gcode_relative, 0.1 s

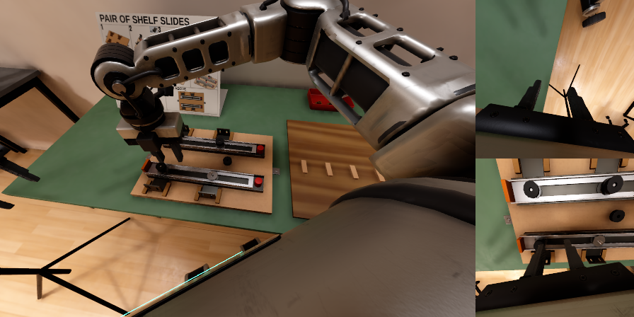R 394 25 68, 0 0 -100, -38 -93 0, 36. L 433 339 77, 0 0 -100, -84 54 0, 52. Base. Head -25 54. Camera 106 -31 393, 53 -24 -81, -42 -91 0

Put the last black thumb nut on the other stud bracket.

T1 G91 G1 X-2.9 Y-10.0 Z-0.1 A0.1 B0.0 C11.5 S36.4
